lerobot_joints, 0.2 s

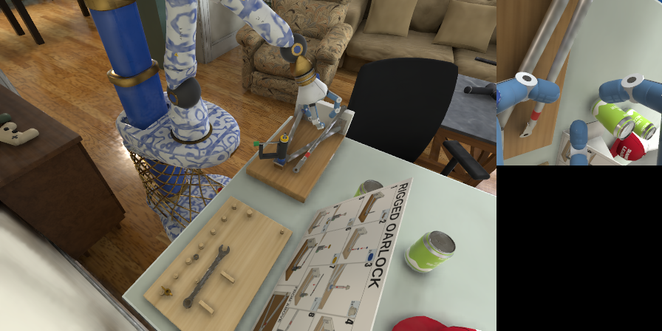R joints 5 4 27 123 -24 23 61, 511 142 911, 54 8 -84, 80 -36 48, 41, tips 0 -28 133, 25 14 133, -25 14 133. Torso joints 395. Base. Camera 606 -550 1407, -32 59 -74, 87 49 2
{"j1.pos": 4.9, "j2.pos": 4.4, "j3.pos": 27.1, "j4.pos": 123.2, "j5.pos": -24.5, "j6.pos": 22.7, "j7.pos": 61.4, "grip.pos": 29, "thumb_x.pos": 0.0, "thumb_y.pos": -28.2, "thumb_z.pos": 133.0, "index_x.pos": 24.5, "index_y.pos": 14.1, "index_z.pos": 132.9, "middle_x.pos": -25.1, "middle_y.pos": 13.9, "middle_z.pos": 132.7, "t1.pos": 394.7, "forward.pos": 0.0, "left.pos": 0.0, "turn_left.pos": 0.0}

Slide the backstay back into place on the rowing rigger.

{"j1.pos": -2.4, "j2.pos": 7.0, "j3.pos": 21.6, "j4.pos": 127.3, "j5.pos": -47.2, "j6.pos": 14.8, "j7.pos": 82.0, "grip.pos": 29, "thumb_x.pos": 0.0, "thumb_y.pos": -28.2, "thumb_z.pos": 133.0, "index_x.pos": 24.4, "index_y.pos": 14.1, "index_z.pos": 133.0, "middle_x.pos": -24.9, "middle_y.pos": 13.8, "middle_z.pos": 132.7, "t1.pos": 394.8, "forward.pos": 0.0, "left.pos": 0.0, "turn_left.pos": 0.0}
